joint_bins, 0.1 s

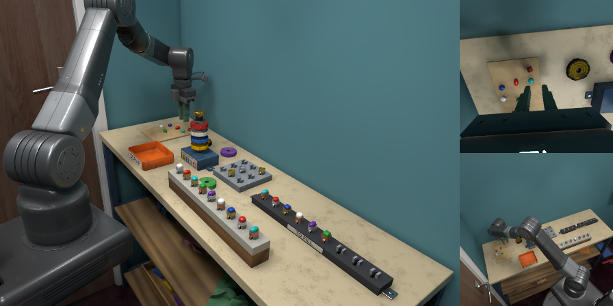R joints -24 54 59 0 68 39, 662 199 74, -1 -1 -100, -26 -97 1, 23. Torso joints 427. Base. Camera -222 -729 541, 71 56 -43, 63 -78 3

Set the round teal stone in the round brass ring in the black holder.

127 131 126 128 128 129 53 128 128 128 128
